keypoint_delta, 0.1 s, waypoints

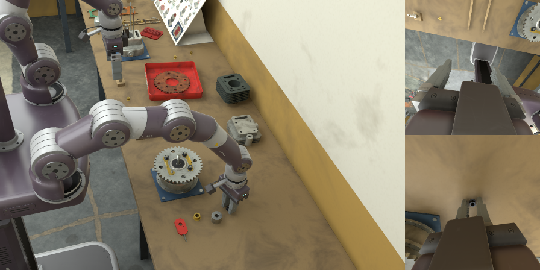R 188 1182 908, -1 100 0, 64 0 -77, 22. L -213 888 1224, 0 100 1, 32 1 -95, 94. Base. Camera 1199, 6 69 72, 100 -9 0

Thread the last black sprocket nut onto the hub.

R500500500500500500500500500 L500500502500500498498501497 B500500500
